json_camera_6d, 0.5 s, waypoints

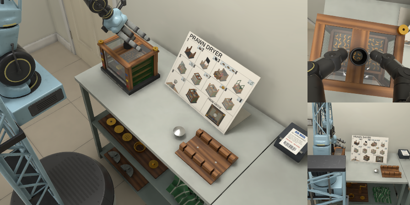R -132 -326 1396, 37 31 88, 72 50 -48, 42, tips 0 -33 175, 30 124 157, 0 32 178, -30 124 158. Camera 1066, 0 -67 -74
{"arm": {"position": [-0.132, -0.326, 1.396], "rotation": [0.589, -0.807, 0.035, 0.718, 0.502, -0.482], "gripper": 0.042, "thumb": [0.000, -0.033, 0.175], "index": [0.030, 0.124, 0.157], "middle": [0.000, 0.032, 0.178], "ring": [-0.030, 0.124, 0.158]}}

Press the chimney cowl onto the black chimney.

{"arm": {"position": [-0.121, -0.340, 1.338], "rotation": [0.634, -0.773, 0.001, 0.668, 0.547, -0.505], "gripper": 0.054, "thumb": [0.000, -0.041, 0.175], "index": [0.030, 0.124, 0.157], "middle": [0.000, 0.039, 0.178], "ring": [-0.030, 0.126, 0.156]}}
